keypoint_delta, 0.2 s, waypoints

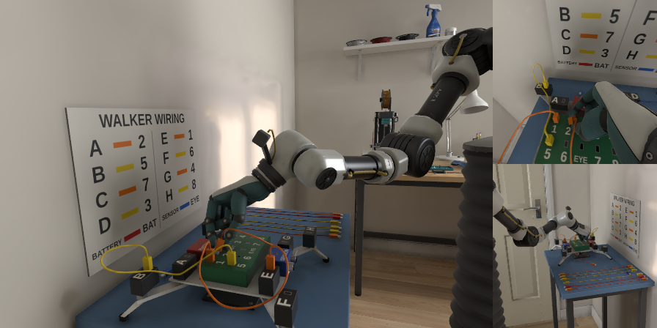R -62 225 505, -27 82 -50, -87 1 49, 0, tips 3 36 123, 18 51 123, 7 45 62, -10 43 56, -22 42 51. Base. Camera 324, -1 16 99, 100 4 0

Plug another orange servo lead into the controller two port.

R500508497503502501503502501t516534485i505475485m500500500r500500500l500500501 B500500500
